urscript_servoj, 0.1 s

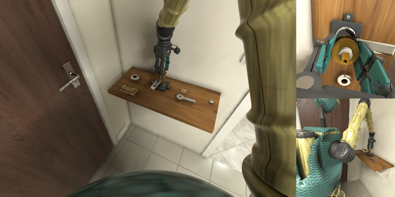R joints 142 -7 3 96 4 -46 133, 786 -132 128, 0 0 -100, -77 63 0, 47. Torso joints 598. Base. Head -4 47. Camera 130 -6 586, 68 -5 -73, -7 -100 0
servoj([2.4751, -0.1215, 0.0568, 1.6719, 0.0782, -0.7994, 2.3224])
rq_move(149)
set_torso([0.598])
set_base([0.000, 0.000, 0.0000])
set_head([-0.0707, 0.8187])

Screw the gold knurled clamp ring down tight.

servoj([2.4754, -0.1213, 0.0592, 1.6704, 0.0757, -0.8010, 2.3176])
rq_move(114)
set_base([0.000, 0.000, -0.0003])
set_head([-0.0719, 0.8185])
